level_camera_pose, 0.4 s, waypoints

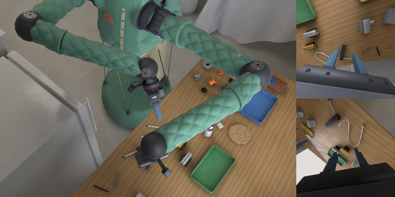R 46 1141 665, 22 86 -46, -11 50 86, 50. L 13 1142 441, -4 99 10, -92 0 -38, 46. Camera 2092, 0 84 54, 100 0 0
R512785416522586454489550586050 L503785360496599510408500462046

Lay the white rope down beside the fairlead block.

done
